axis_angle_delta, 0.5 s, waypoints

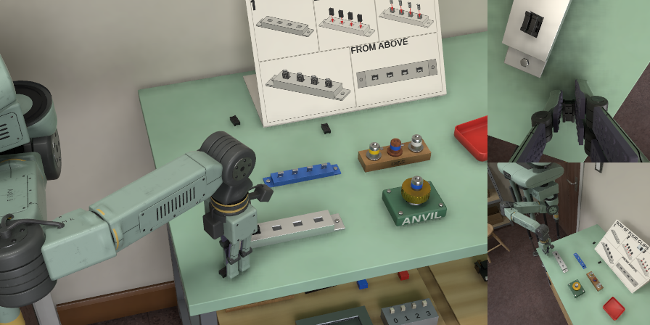R 488 -275 19, 0 0 -100, 17 -99 0, 14. Base. Camera 86 -1140 1121, 33 66 -67, 88 -47 -3

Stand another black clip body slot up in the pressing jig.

position: 1.2 0.0 6.7; rotation: 0.00 -0.29 -0.96 13.8; gripper: 1.1
base: 0.0 0.0 0.0
